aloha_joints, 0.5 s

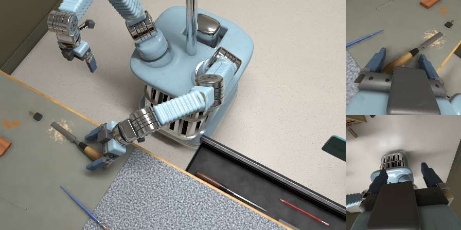R joints -49 9 -32 74 -15 104 14, 425 -203 902, 0 0 -100, 0 -100 0, 94. L joints 0 43 54 37 -35 67 -30, 698 49 960, 57 -60 -57, -77 -63 -11, 91. Torso joints 246. Camera 888 503 2079, -34 -24 -91, -50 86 -4
[0.001, 0.754, 0.937, 0.641, -0.602, 1.178, -0.523, 0.97, -0.861, 0.158, -0.560, 1.295, -0.258, 1.810, 0.253, 1.00, 0.246]

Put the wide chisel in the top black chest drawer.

[0.003, 0.755, 0.936, 0.642, -0.602, 1.177, -0.523, 0.58, -0.860, 0.159, -0.560, 1.295, -0.258, 1.810, 0.252, 1.00, 0.246]
